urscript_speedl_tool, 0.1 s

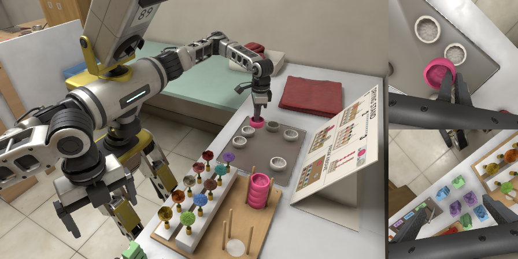R -199 442 313, 0 100 0, 80 0 60, 110. L 231 592 866, 0 100 0, 8 0 100, 8. Base. Camera 1489, -2 60 80, 100 4 0

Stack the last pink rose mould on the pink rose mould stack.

speedl(in_tool([0.000, 0.000, 0.000, 0.00, 0.00, 0.00]), a=5) # right
rq_move(0) # right
speedl(in_tool([0.007, -0.219, -0.077, 0.02, -0.01, 0.31]), a=5) # left
rq_move(244) # left
set_base([0.000, 0.000, 0.00])
